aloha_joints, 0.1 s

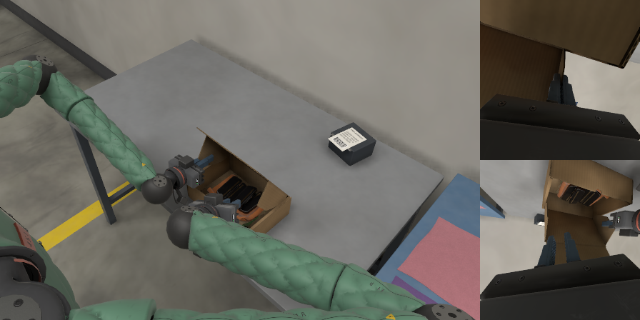R joints 84 46 -115 143 4 -80 82, 586 -89 232, 82 20 -54, -39 88 -26, 18. L joints 66 44 -109 121 -28 -87 113, 715 146 137, 99 6 -15, -6 100 -5, 2. Torso joints 813. Base. Camera 139 -551 1052, 50 49 -72, 70 -71 1
[1.150, 0.772, -1.908, 2.112, -0.483, -1.513, 1.967, 0.02, 1.465, 0.805, -2.012, 2.493, 0.074, -1.401, 1.429, 0.17, 0.813, 0.000, 0.000, 0.000]

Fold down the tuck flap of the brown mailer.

[1.149, 0.770, -1.908, 2.111, -0.487, -1.517, 1.967, 0.03, 1.538, 0.829, -2.037, 2.505, 0.123, -1.308, 1.310, 0.17, 0.813, 0.000, 0.000, 0.000]
